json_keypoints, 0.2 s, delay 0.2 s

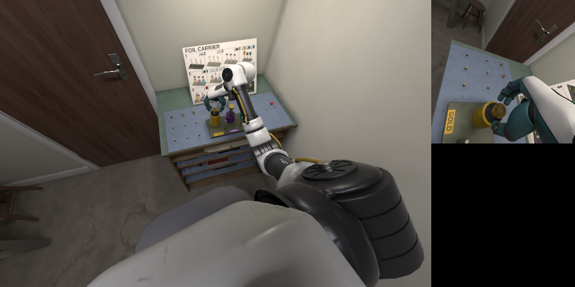R 530 -254 137, 0 0 -100, 65 76 0, 38, tips 15 20 125, 24 74 126, 6 73 125, -10 40 66, -21 39 59. Base. Camera 59 -33 672, 47 -22 -86, -42 -91 0
{"arm": {"points": [530.7, -254.6, 257.4, 511.6, -276.4, 137.4, 549.4, -232.3, 137.5], "thumb": [14.9, 20.2, 124.6], "index": [24.2, 73.6, 125.7], "middle": [6.1, 73.1, 125.0], "ring": [-10.0, 40.4, 66.0], "little": [-21.5, 39.2, 59.3]}, "base": [0.0, 0.0, 0.000]}

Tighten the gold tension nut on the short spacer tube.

{"arm": {"points": [528.5, -254.7, 258.1, 513.3, -272.0, 138.0, 543.6, -236.8, 138.1], "thumb": [14.9, 26.2, 124.6], "index": [23.2, 66.6, 125.8], "middle": [6.1, 69.1, 126.0], "ring": [-10.0, 40.6, 65.9], "little": [-21.1, 39.1, 59.4]}}
